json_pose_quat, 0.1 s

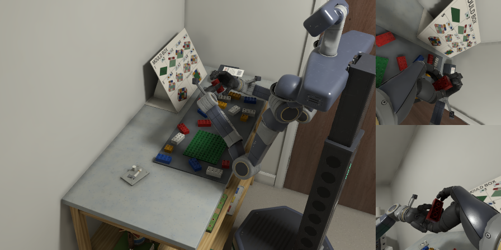R 479 -11 223, -3 100 3, 71 0 71, 75, tips 15 2 125, 24 91 126, 7 92 126, -10 41 65, -22 40 57. L 482 8 224, -4 -100 4, -70 6 71, 26, tips 15 -26 124, 24 -66 125, 7 -67 125, -10 -42 56, -22 -42 51. Base. Camera -300 1441 1269, 43 -66 -62, -83 -56 3
{"right": {"position": [0.479, -0.011, 0.223], "rotation": [0.285, -0.255, -0.648, -0.658], "gripper": 0.075, "thumb": [0.015, 0.002, 0.125], "index": [0.024, 0.091, 0.126], "middle": [0.007, 0.092, 0.126], "ring": [-0.010, 0.041, 0.065], "little": [-0.022, 0.040, 0.057]}, "left": {"position": [0.482, 0.008, 0.224], "rotation": [0.672, 0.635, -0.277, 0.262], "gripper": 0.026, "thumb": [0.015, -0.026, 0.124], "index": [0.024, -0.066, 0.125], "middle": [0.007, -0.067, 0.125], "ring": [-0.010, -0.042, 0.056], "little": [-0.022, -0.042, 0.051]}, "base": [0.000, 0.000, 0.000]}

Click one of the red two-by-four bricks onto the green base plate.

{"right": {"position": [0.478, -0.012, 0.223], "gripper": 0.074, "thumb": [0.015, 0.003, 0.125], "middle": [0.007, 0.091, 0.126], "ring": [-0.010, 0.041, 0.066], "little": [-0.022, 0.040, 0.058]}, "left": {"gripper": 0.011, "thumb": [0.018, -0.055, 0.113], "index": [0.021, -0.052, 0.121], "middle": [0.006, -0.053, 0.119], "ring": [-0.010, -0.043, 0.055], "little": [-0.021, -0.042, 0.051]}}
